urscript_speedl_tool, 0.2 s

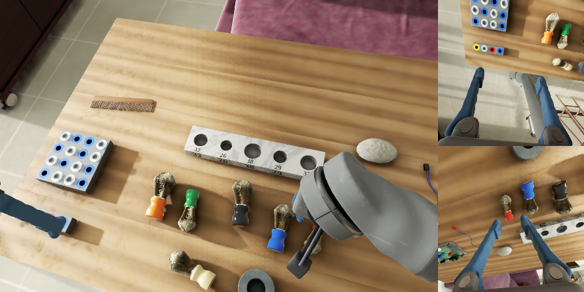R 126 616 168, 8 98 16, -90 0 43, 47. L -371 495 155, 0 100 0, 96 0 -29, 124. Camera 718, -8 88 47, 100 10 0

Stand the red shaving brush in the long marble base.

speedl(in_tool([0.007, -0.016, 0.069, -0.01, -0.01, 0.00]), a=5) # right
rq_move(170) # right
speedl(in_tool([0.000, 0.000, 0.000, 0.00, 0.00, 0.00]), a=5) # left
rq_move(0) # left
